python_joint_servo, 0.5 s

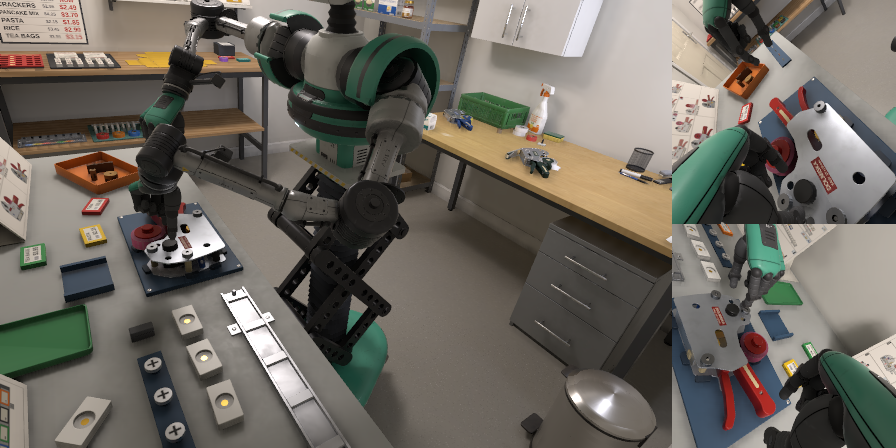R joints 119 69 -120 137 66 -49 44, 392 -133 144, 0 2 -100, 84 55 1, 19, tips 15 23 125, 15 71 126, 7 43 74, -10 40 66, -21 39 59. L joints 50 36 -43 96 84 -84 -51, 467 91 93, 1 1 -100, 5 100 1, 25, tips 15 -19 124, 15 -75 125, 6 -44 73, -10 -40 64, -21 -39 57. Torso joints 300. Base. Camera 632 815 537, -54 -67 -51, -81 58 10
right.servo_j([2.072, 1.210, -2.103, 2.392, 1.148, -0.848, 0.770])
right.gripper.move(0.019)
right.move_thumb(0.015, 0.023, 0.125)
right.move_index(0.015, 0.071, 0.126)
right.move_middle(0.007, 0.043, 0.074)
right.move_ring(-0.010, 0.040, 0.066)
right.move_little(-0.021, 0.039, 0.059)
left.servo_j([0.873, 0.626, -0.746, 1.667, 1.473, -1.473, -0.885])
left.gripper.move(0.025)
left.move_thumb(0.015, -0.019, 0.124)
left.move_index(0.015, -0.075, 0.125)
left.move_middle(0.006, -0.044, 0.073)
left.move_ring(-0.010, -0.040, 0.064)
left.move_little(-0.021, -0.039, 0.057)
torso.move(0.300)
base.move(0.000, 0.000, 0.000)

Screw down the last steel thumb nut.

right.servo_j([2.071, 1.212, -2.104, 2.392, 1.148, -0.847, 0.768])
right.gripper.move(0.020)
right.move_thumb(0.015, 0.022, 0.124)
right.move_middle(0.007, 0.044, 0.074)
right.move_little(-0.021, 0.039, 0.060)
left.servo_j([0.625, 1.023, -0.496, 2.027, 1.462, -1.286, -0.439])
left.gripper.move(0.026)
left.move_index(0.015, -0.074, 0.125)
left.move_ring(-0.010, -0.040, 0.066)
left.move_little(-0.021, -0.038, 0.059)
base.move(0.000, 0.000, 0.001)
